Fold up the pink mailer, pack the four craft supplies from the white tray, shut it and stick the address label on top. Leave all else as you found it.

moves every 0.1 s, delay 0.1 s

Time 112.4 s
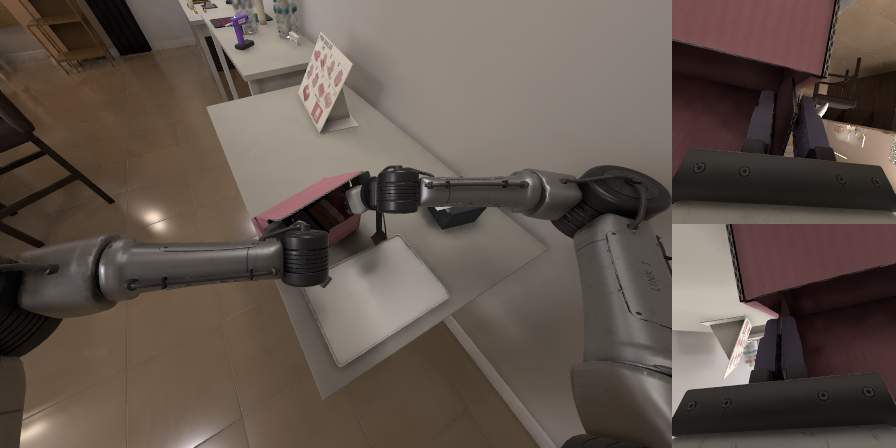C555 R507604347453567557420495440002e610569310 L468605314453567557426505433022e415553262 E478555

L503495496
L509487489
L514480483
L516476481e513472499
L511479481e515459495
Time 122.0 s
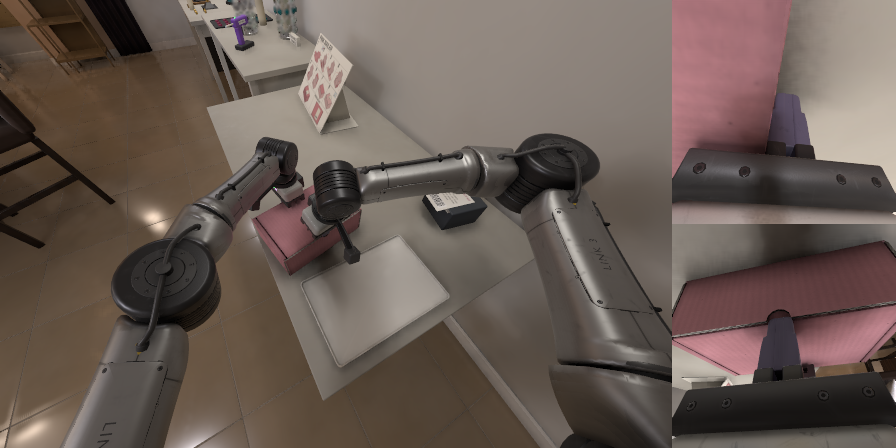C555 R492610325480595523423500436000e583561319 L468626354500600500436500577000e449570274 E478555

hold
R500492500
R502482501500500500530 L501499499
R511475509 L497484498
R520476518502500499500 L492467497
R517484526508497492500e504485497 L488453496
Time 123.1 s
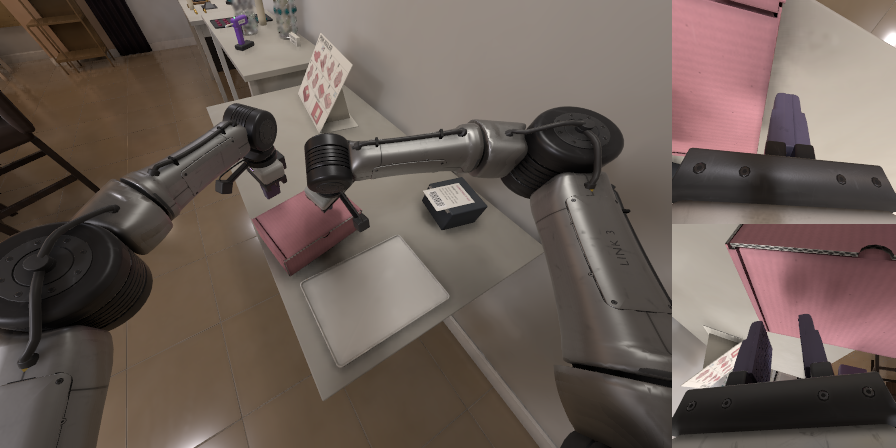C555 R498599342504588548436539434030e578550318 L459604346500600500432499573000e431554269 E478555

R499492538526490472500 L460491453499487499500
R498492538526491472500e467489497 L460491453499487499500
R497492534523492474500e469492497 L460491453499487500500
R497493528520492478500e475494497 L459491453499487500500
R498496516512495487500 L459491454500487500500
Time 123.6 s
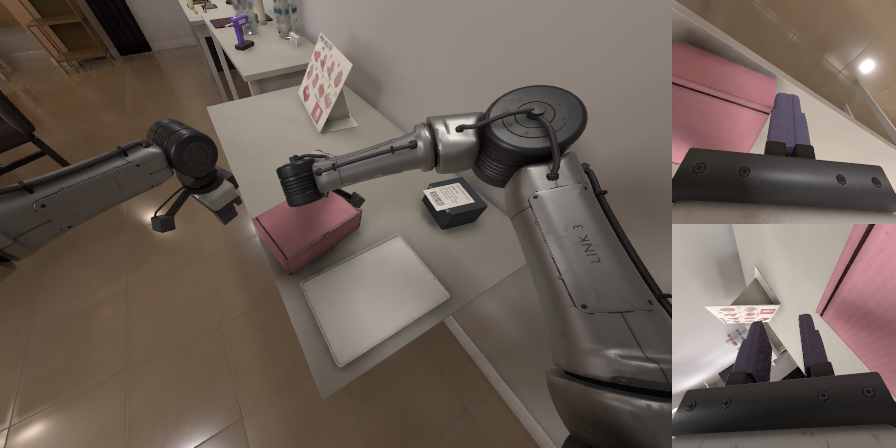C555 R497595363528546584480589458030e559543316 L437599320499600500416499555000e396544245 E478555

R499498506505498495500 L461491454500488500500e462492453
L464492458499489500500e469493456
L470493464499490499500e476496463
L481496479
L493499492499498500500
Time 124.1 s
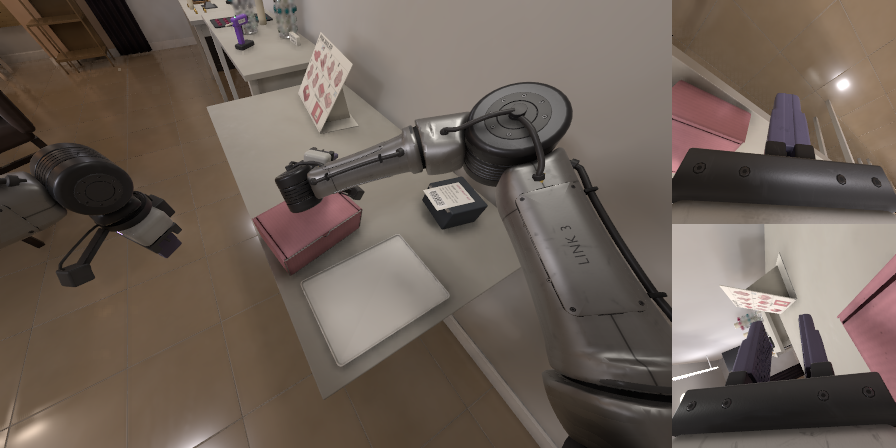C555 R497594366529538588489593464030e558543316 L420594300500600501408500538000e383541227 E478555

hold
hold
hold
hold
R499501499 L499500500
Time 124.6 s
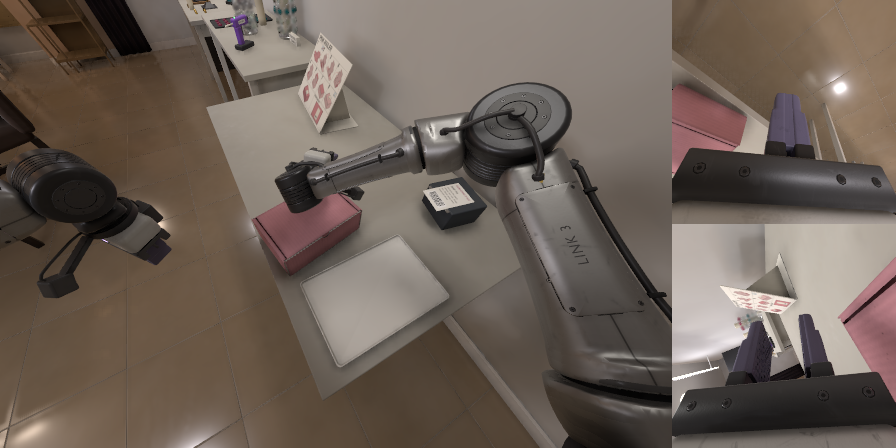C555 R497594366529537588488593464030e558543316 L418594298500600500407500537000e382541225 E478555

L499500500
R500501500
R500501500
hold
hold
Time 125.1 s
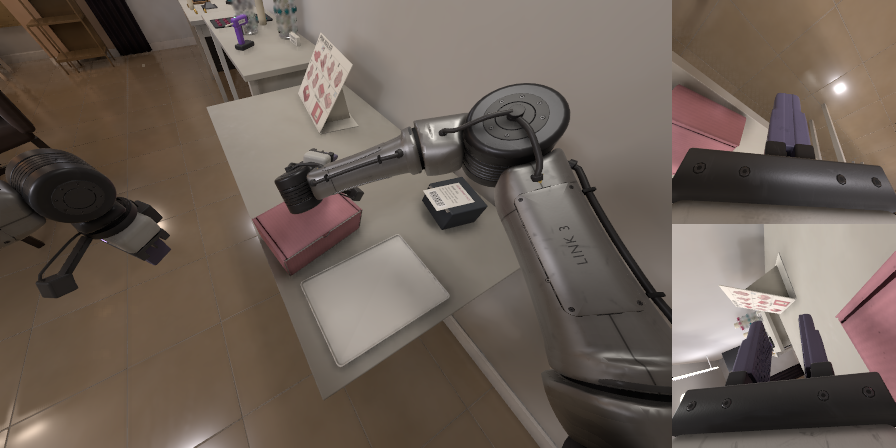C555 R497594366529538588488593464030e558543316 L418594298500600500407500537000e382541225 E478555

B500502497
B499506486
B498512471
B498519456
B497525444
B494529434
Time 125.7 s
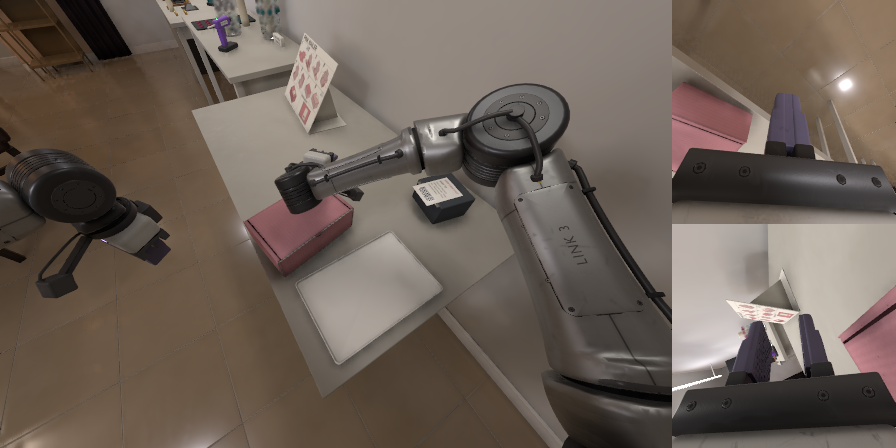C555 R497594366529538588489593464030e557543316 L418594298500600500407500537000e381541225 E478555

B492532427
B491533424
B490531425
B489528430
B488524438
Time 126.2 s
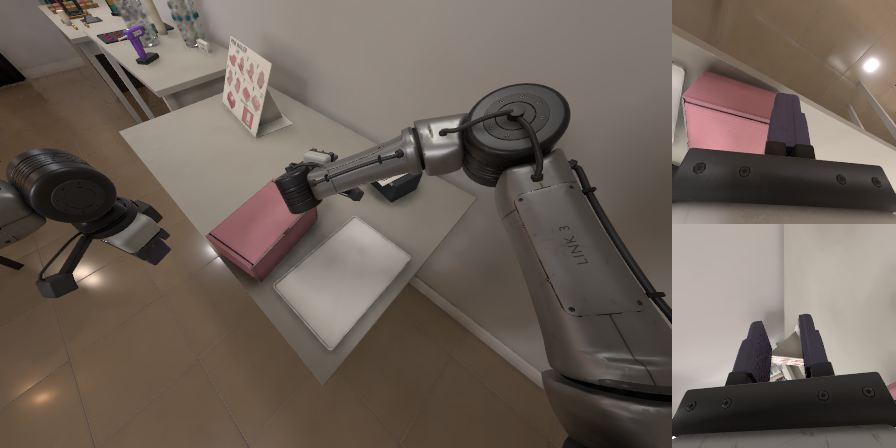C555 R497594366528538588488593464030e558543316 L418594298500600499407500537000e382541225 E478555

B489519449
B492514463
B495508478
hold
hold
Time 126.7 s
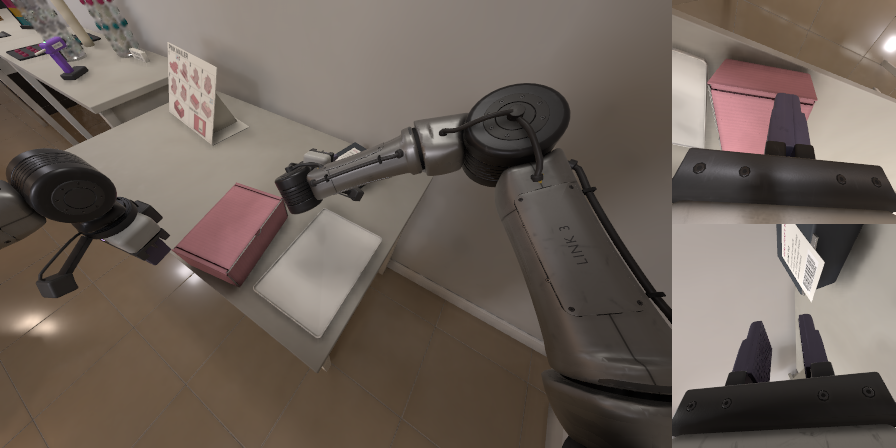C555 R497594366528538588488593464030e558543316 L418594298500600500407500537000e382541225 E478555

hold
hold
hold
hold
hold
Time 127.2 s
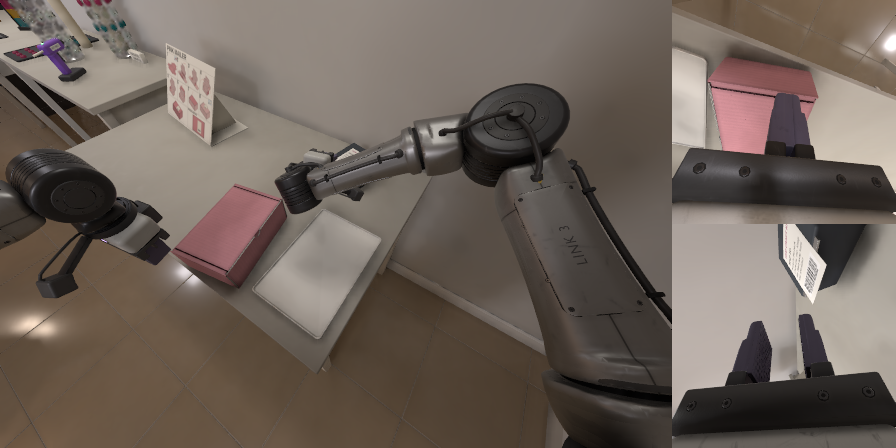C555 R497594366528538588488593464030e558543316 L418594298500600500407500537000e382541225 E478555

R501514505506502498500
R502529510513505495500
R504542514517506493500
R505541517517506493500
R509531524513505495500e481529500
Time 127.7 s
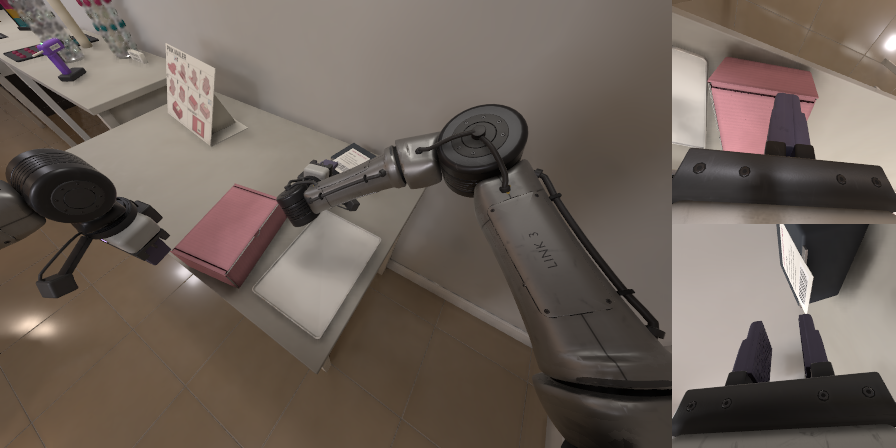C555 R497604369535522591492597479030e551552317 L418594298500600500407500537000e382541225 E478555

R512517529507503497500e494521501
R513506528503501499500e510517503
R511502522501500500470e515517504
R506500511
R501500503
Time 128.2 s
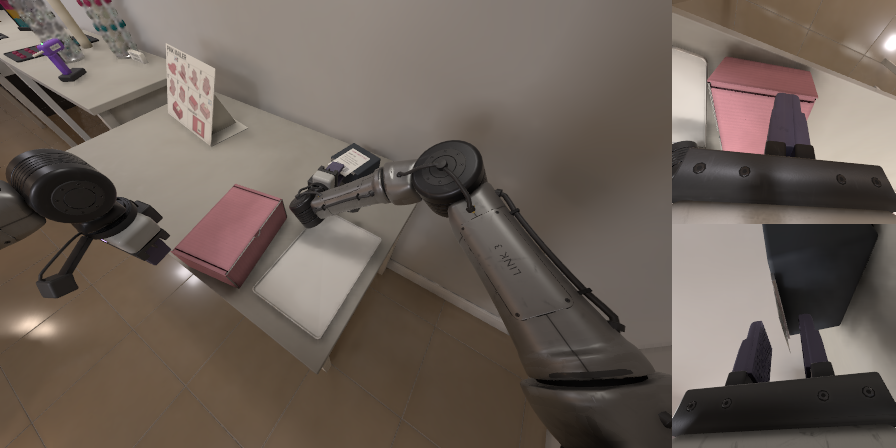C555 R503613383540509591496600492030e550565318 L418594298500600500407500537000e382541225 E478555

hold
R500500500
hold
hold
hold
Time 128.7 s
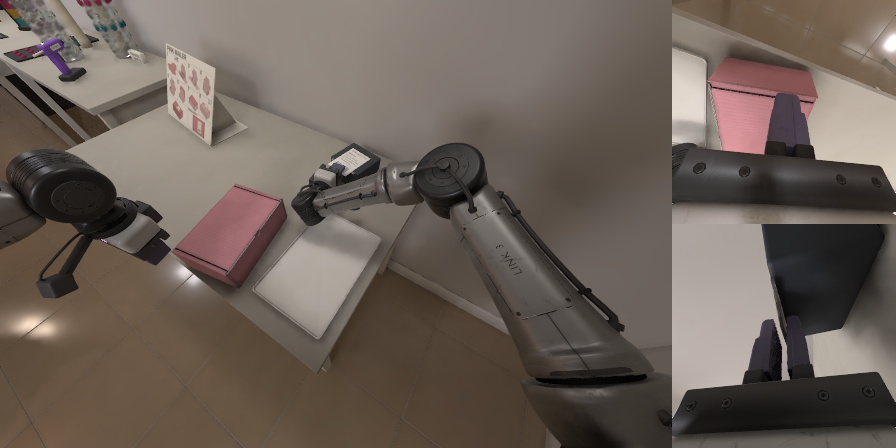C555 R503613383540509591496600492005e550565318 L418594298500600500407500537000e382541225 E478555

hold
R499498498
R497492494
R493477487498498499500
R488466480498495499500
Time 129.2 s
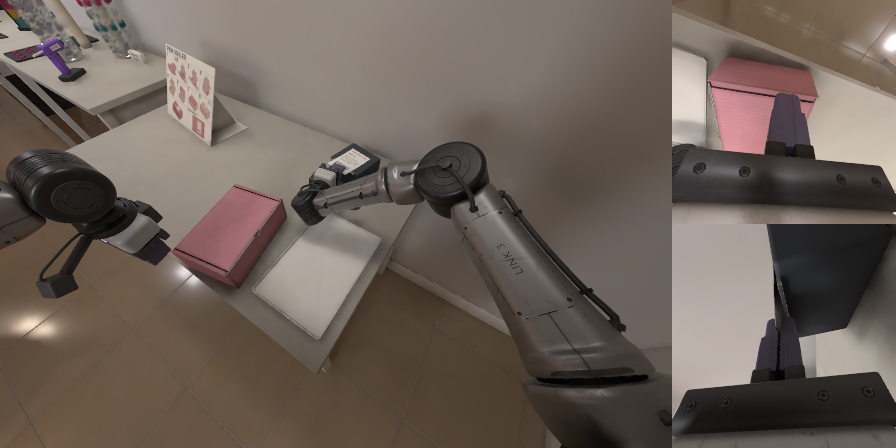C555 R503611382540508591495600493000e550564318 L418594298500600500407500537000e382541225 E478555

R481466476499486499500
R475475473499477499500e514471498
R473487473499471499500e520480499
R472495473499468499500e524493501
R472500474499468499500
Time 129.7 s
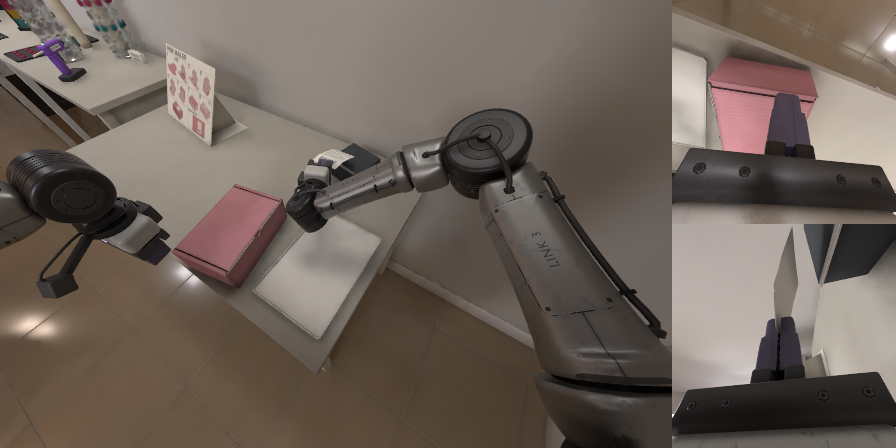C555 R492598370512510599500600490000e557551318 L418594298500600500407500537000e382541225 E478555

R471500474499468500500e524500501
R471500474499467500500e525504501
R472500473499467499500e525505501
R473500472499467499500e522502500
R473500471499468499500e517499499
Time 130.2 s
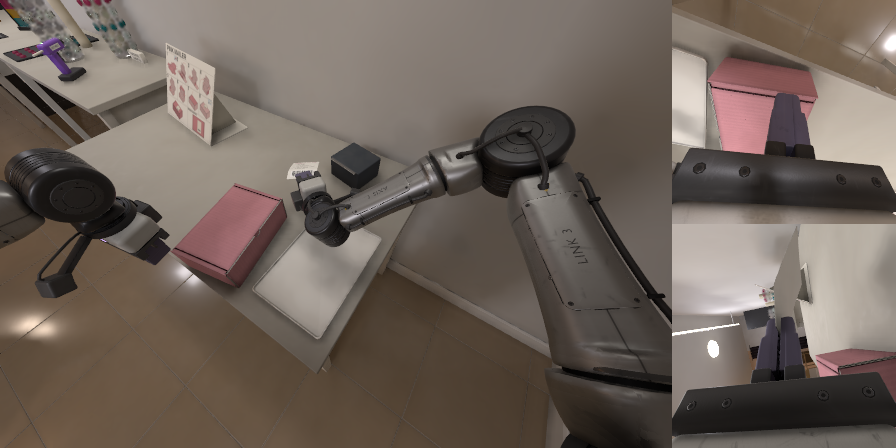C555 R478597356456512589507599490000e569551319 L418594298500600500407500537000e382541225 E478555

R473500471499468499500e514500499
R473500470499467499500e513504500
R474501470498467500500e512510501
R475501470498467500500e510515501
R476500470499468499500e509524502
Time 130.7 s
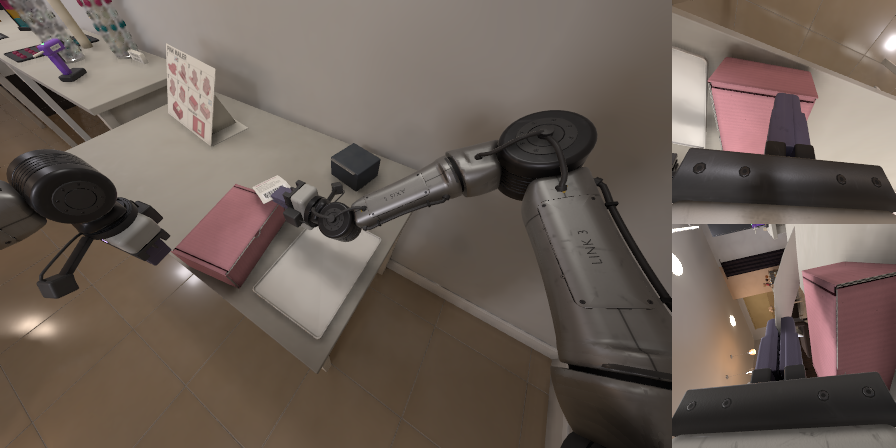C555 R464597340415514551513599494000e576553318 L418595298500600500407500537000e382541225 E478555

R478500470499469499500e508537503
R481500474499473500500
R486502481499479499500
R493501490499488499500
hold
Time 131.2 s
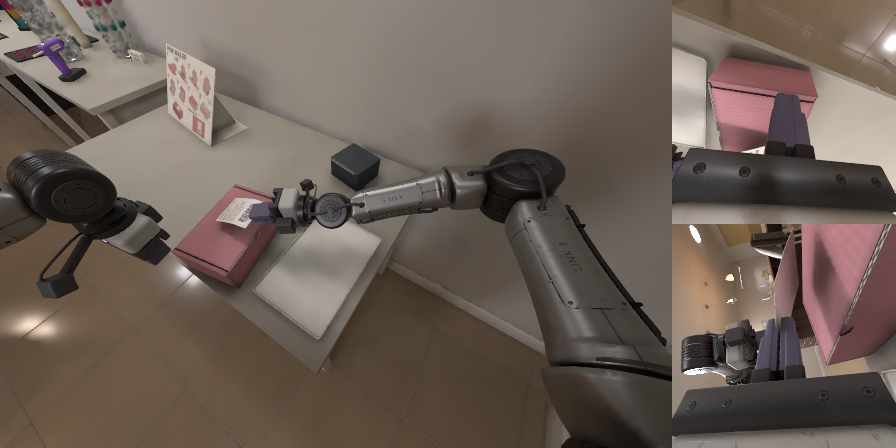C555 R454597325401516504516599499000e579571319 L418594298500600500407500537000e382541225 E478555

hold
hold
hold
hold
hold
R500500501
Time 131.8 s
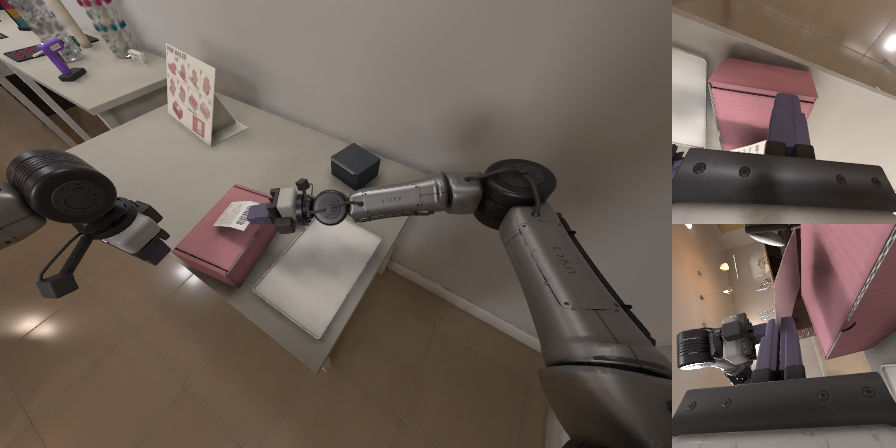C555 R454597325401516500516599500000e579574319 L418594298500600500407500537000e382541225 E478555

hold
hold
hold
R490511499 L505502522
R480522498500501500500 L511505546500501500500
R479527499 L515507562
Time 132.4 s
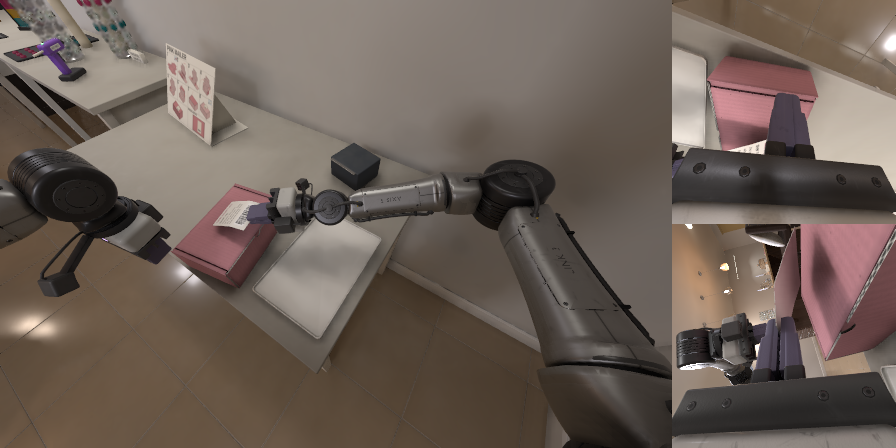C555 R452598325401516500516599500000e578575320 L418595301500600500407500537000e383541228 E478555

R486522501 L515507565501501500500e542509552
R494515500500501500500 L515507559501501500500
L513508547
R500500500 L507519528501501500500
L502531511
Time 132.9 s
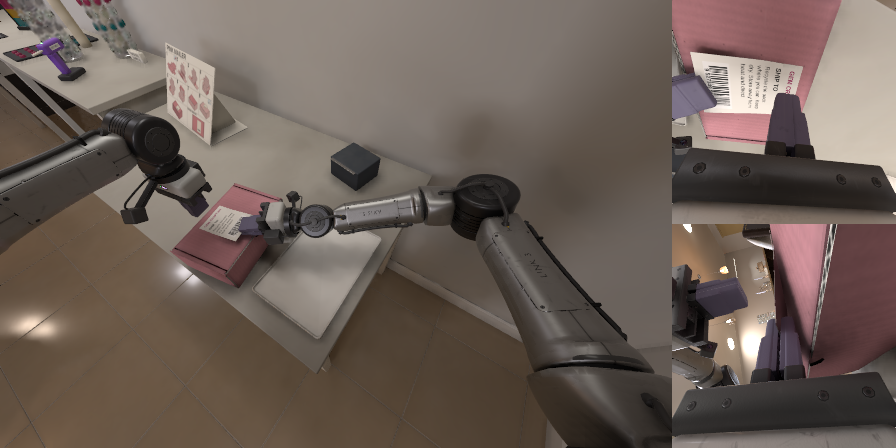C555 R446607324401516502516599499000e571582319 L425598330500600499408500538000e402546252 E478555

L499535501
L500529498e498512502
L500517500e500504501
R501500501500500500510 L500506501e500502501
R501499500501500500509 Le500504501
